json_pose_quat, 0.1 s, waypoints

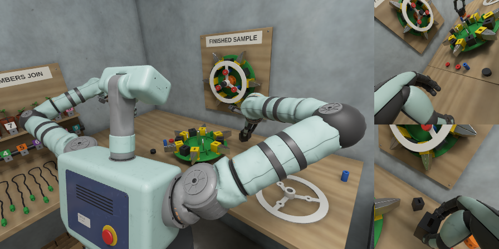R 584 -213 961, 8 33 -94, 97 -24 0, 28, tips 13 18 104, 19 59 105, 6 59 105. L 468 367 1019, -1 0 -100, -82 57 0, 49, tips 13 -9 104, 20 -70 105, 5 -70 105. Base. Camera -178 -394 1363, 77 49 -41, 49 -87 -11
{"right": {"position": [0.584, -0.213, 0.961], "rotation": [0.107, -0.775, -0.608, -0.133], "gripper": 0.028, "thumb": [0.013, 0.018, 0.104], "index": [0.019, 0.059, 0.105], "middle": [0.006, 0.059, 0.105]}, "left": {"position": [0.468, 0.367, 1.019], "rotation": [0.004, 0.461, -0.887, 0.000], "gripper": 0.049, "thumb": [0.013, -0.009, 0.104], "index": [0.020, -0.070, 0.105], "middle": [0.005, -0.070, 0.105]}, "base": [0.000, 0.000, 0.000]}

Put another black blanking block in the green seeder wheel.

{"right": {"position": [0.601, -0.118, 0.979], "rotation": [0.108, -0.772, -0.612, -0.136], "gripper": 0.014, "thumb": [0.016, 0.045, 0.095], "index": [0.018, 0.046, 0.102], "middle": [0.004, 0.047, 0.101]}, "left": {"rotation": [0.004, 0.461, -0.887, 0.001], "gripper": 0.048, "thumb": [0.013, -0.009, 0.105]}, "base": [0.000, 0.000, 0.001]}
